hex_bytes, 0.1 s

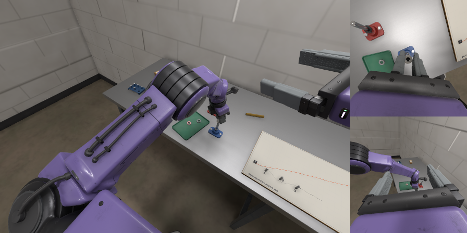R 212 159 259, -46 22 86, 80 -30 51, 94. L 222 564 505, 31 95 10, 31 0 -95, 23. Camera 1497, 0 74 68, 100 0 0

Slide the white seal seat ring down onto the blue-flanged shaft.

8008008008008008000007FD80081D800800800DF1
